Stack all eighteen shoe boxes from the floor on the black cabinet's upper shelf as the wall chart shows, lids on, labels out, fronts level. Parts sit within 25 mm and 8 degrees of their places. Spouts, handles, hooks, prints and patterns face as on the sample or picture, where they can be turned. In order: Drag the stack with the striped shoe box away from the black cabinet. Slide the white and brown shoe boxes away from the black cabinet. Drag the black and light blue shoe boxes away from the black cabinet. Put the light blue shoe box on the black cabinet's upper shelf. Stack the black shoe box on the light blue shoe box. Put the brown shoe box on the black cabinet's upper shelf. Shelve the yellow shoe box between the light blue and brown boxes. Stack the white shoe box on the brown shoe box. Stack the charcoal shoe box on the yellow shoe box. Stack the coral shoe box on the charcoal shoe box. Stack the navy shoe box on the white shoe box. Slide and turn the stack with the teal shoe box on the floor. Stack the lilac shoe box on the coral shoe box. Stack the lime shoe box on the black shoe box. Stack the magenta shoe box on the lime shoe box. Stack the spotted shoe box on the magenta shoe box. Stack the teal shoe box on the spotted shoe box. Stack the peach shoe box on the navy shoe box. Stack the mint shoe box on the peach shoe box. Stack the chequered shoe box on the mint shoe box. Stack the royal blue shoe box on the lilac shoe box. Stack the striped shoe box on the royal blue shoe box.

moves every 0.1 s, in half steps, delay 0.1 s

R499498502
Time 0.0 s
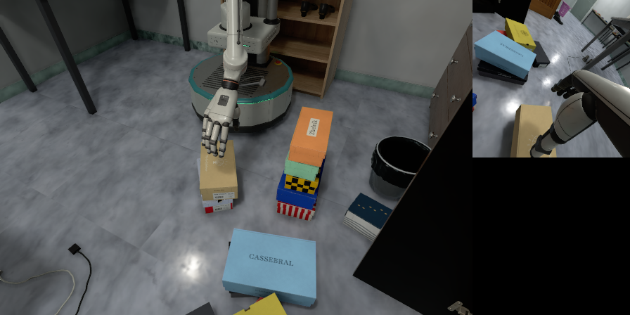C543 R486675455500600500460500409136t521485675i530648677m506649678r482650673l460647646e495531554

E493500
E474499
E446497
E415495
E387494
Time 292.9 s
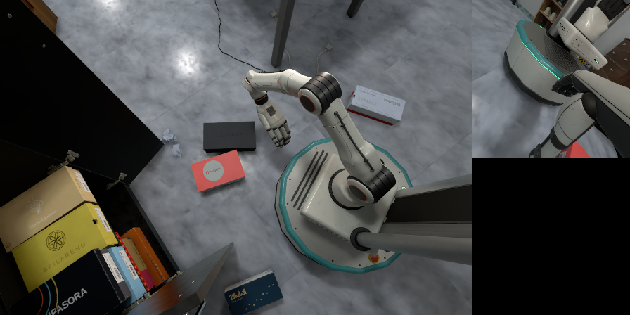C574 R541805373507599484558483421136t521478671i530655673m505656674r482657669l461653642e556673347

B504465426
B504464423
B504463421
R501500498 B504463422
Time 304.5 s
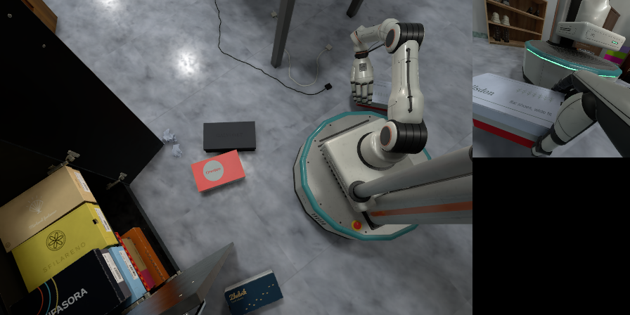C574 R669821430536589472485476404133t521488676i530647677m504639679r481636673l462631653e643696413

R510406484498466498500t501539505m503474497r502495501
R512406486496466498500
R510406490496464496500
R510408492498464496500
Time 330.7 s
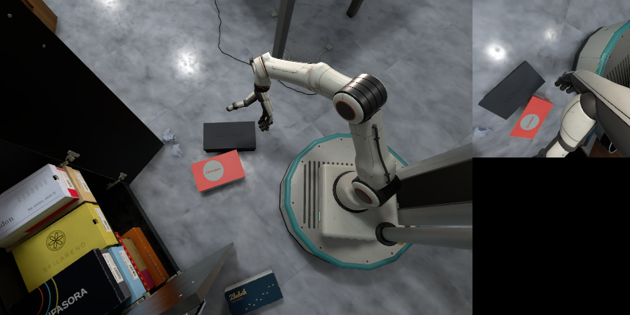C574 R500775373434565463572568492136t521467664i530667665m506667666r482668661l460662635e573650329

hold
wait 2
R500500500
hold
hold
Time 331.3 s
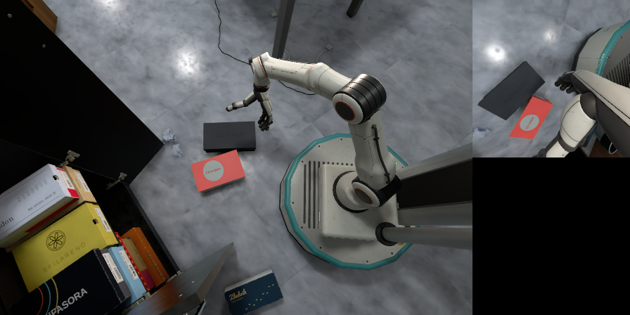C574 R500775373435566463573568492136t521467664i530667665m506667666r482668661l460662635e572650329

hold
R522522494489512497500
R544544489478524494500
R553556488474528494500
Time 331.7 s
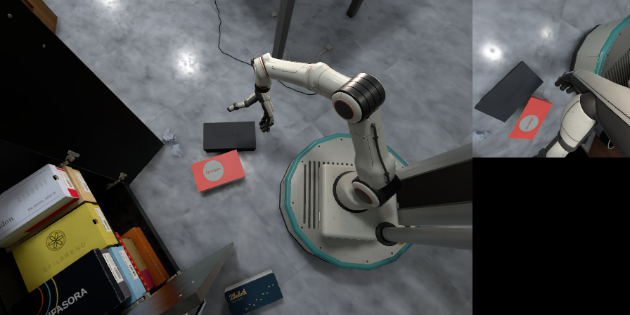C574 R503779372434565463574566484136t521466664i530667665m506667666r482668661l460662635e572650331

R550554490474528494500
R544554489474528494500
R541552488475528493500
R541552491475526493500
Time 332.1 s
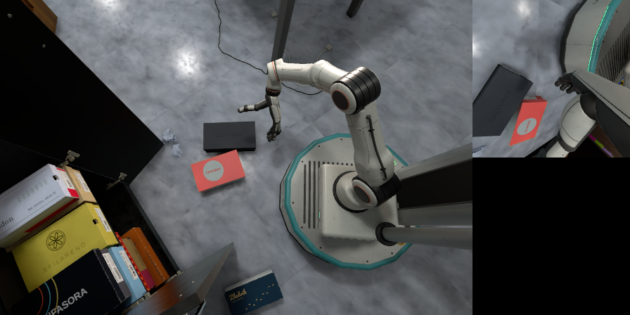C574 R512791370428561466570557456136t521466664i530667665m506667666r482668661l460662635e574656339

R539556492474526494500
R535556492475528496500
R533556493476528495500
R532556496476528495500
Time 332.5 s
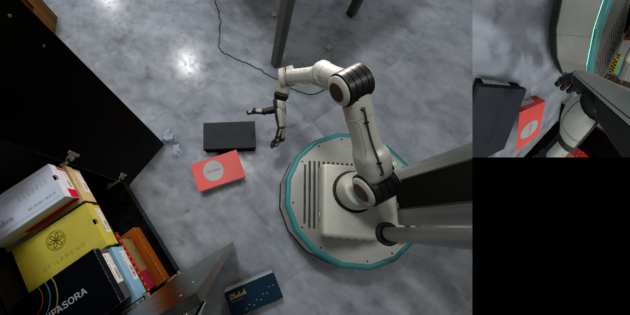C574 R520803369424557470560543432136t521466664i530667665m506667666r482668661l460662635e576666349

R530560499477528497500
R527562503477528497500
R525562504477528497500
R526566506478530498500
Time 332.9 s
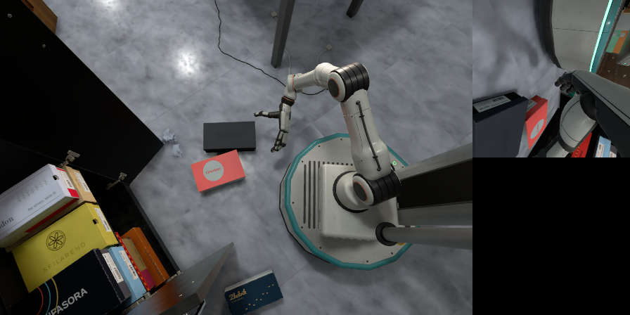C574 R526816369420555476544527414136t521466664i530667665m506667666r482668661l460662635e580678359

R525570511479532500500
R525572516479532500500
R524574518479530500500
R518576520482530501500
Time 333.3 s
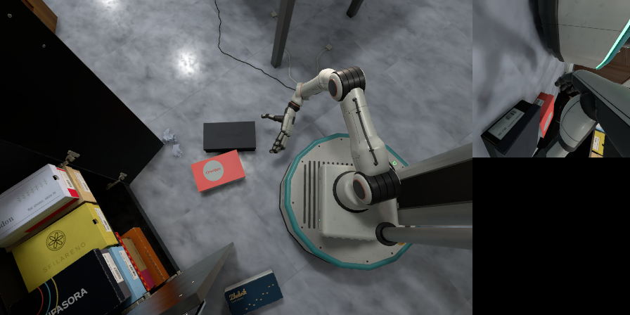C574 R531832372416552486522511403136t521466664i530667665m506667666r482668661l460662635e586695367

R511574519487528501500
R498570517491522500500
R483560514496516500500
R469550506
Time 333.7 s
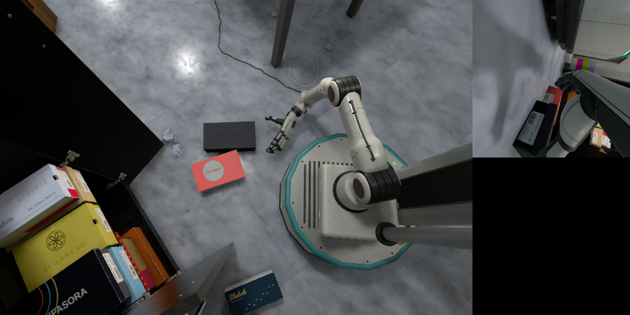C574 R532848377414550496505500400136t521466664i530667665m506667666r482668661l460662635e592715372

R462538501
R465526499502502499500
R476518498
R488508500
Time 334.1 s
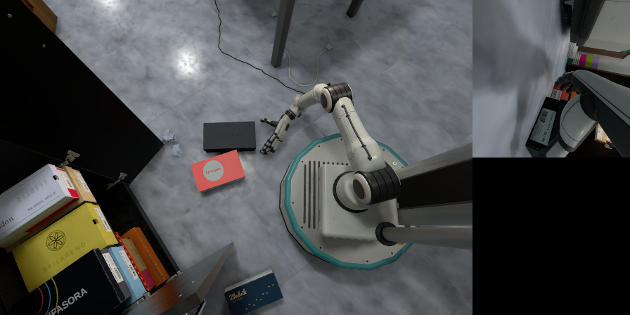C574 R525856377414550498502499400136t521466664i530667665m506667666r482668661l460662635e588725370

hold
hold
hold
R491504500501498502500
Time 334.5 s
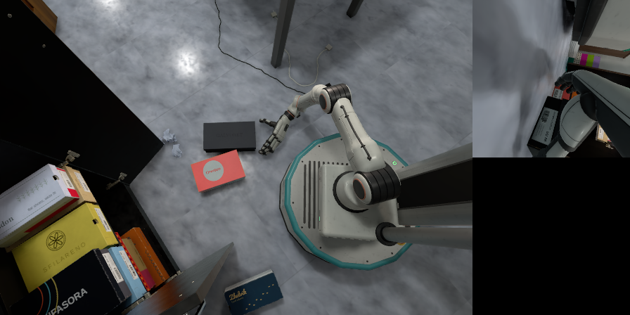C574 R524857377414550498502500400136t521466664i530667665m506667666r482668661l460662635e587726370

R479510500
R472508500500498500500
R469502499
R469498499
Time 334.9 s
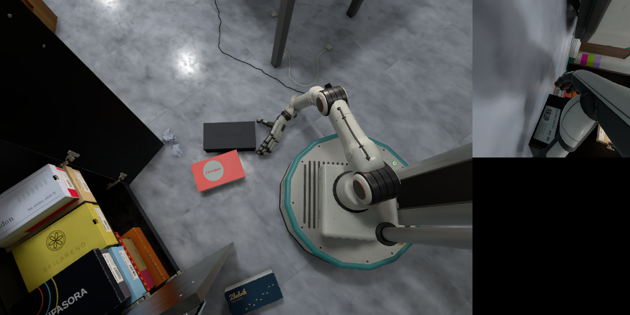C574 R519858377413550497503500400136t521466664i530667665m506667666r482668661l460662635e585729369

R469498499
R472498500
R474498499
R477498499
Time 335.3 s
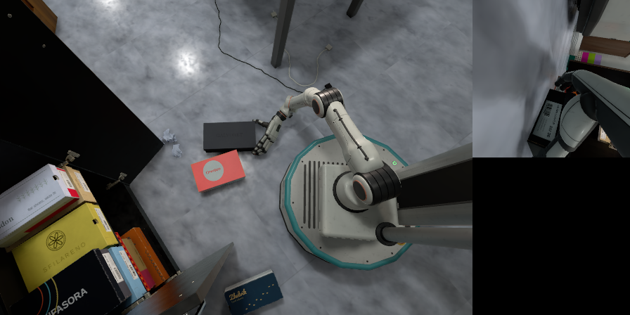C574 R513858377414550497503500400136t521466664i530667665m506667666r482668661l460662635e581730367

R482498501t501503502i500497502m500497502r500497502l500496503
R488498500t500505504i500492506m500495504r500495504l500494505
R493498499i500495504m500495504r500495504l499494504
R495498498t500503502i500495504m500495504r500495504
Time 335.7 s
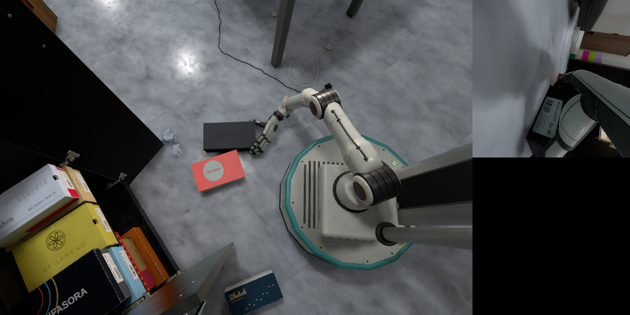C574 R509858377414550497503500400136t521470667i530662669m506663669r482664664l461656640e578731367

Rt500503501i500496503m500495504r500499500
R498498501t500502501r500501499
R498498501t500503502
R496498500t501500500i500498500m500499500r501500500
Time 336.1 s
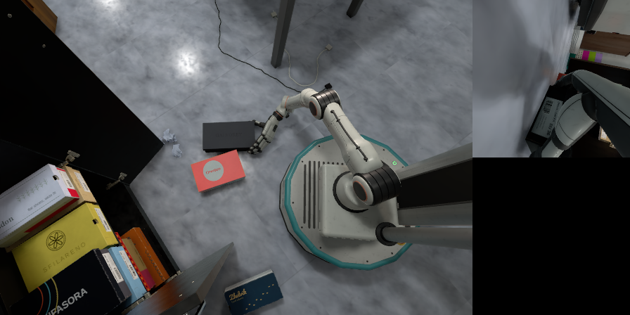C574 R509858377413550497503500400136t521473669i530658672m506658674r482663665l460654640e578731366

R491498500t500511503i500492503m500495501r500498501l500494505
R488498500t500502501i500499500m500499500r500495503l500500501
R488498500t500499500r500498501l501500500
R490498499t500502501i500498500m500499500r500494504l500497501
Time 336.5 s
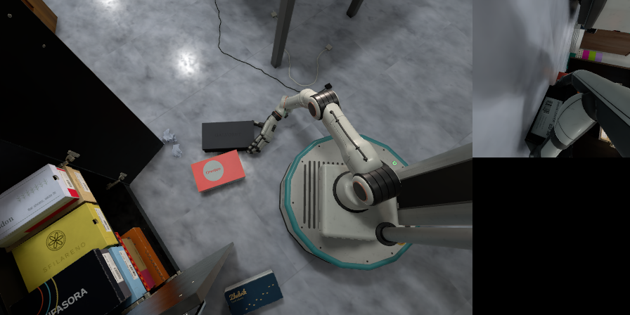C574 R507858377413550497503500400136t521477670i530655673m506655674r482660667l460652642e577731366

R493498499t500510503i499494502m500497501r500493505
Rt500511503
Rm500498501r500497501
Rt498504501i500498501r501495501l501502499
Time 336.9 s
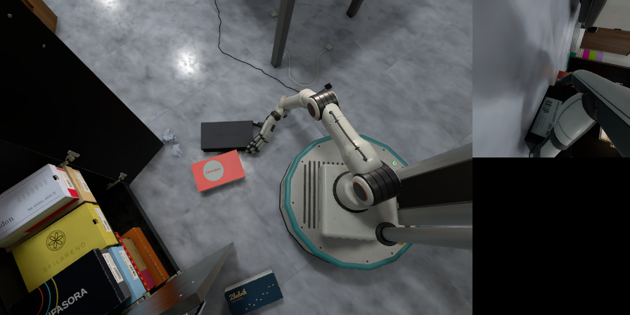C574 R505858377413550497503500400136t523480672i530653673m506653675r482658669l460647646e576731366

Rt497501500i500499501m500501500r501496501
Rt497502500i500497501m500501499l501501499
R499500498t497515503i500490503m500497500r501496501l501499501
Rt498531505i500483504m500492501r501494502l500498501
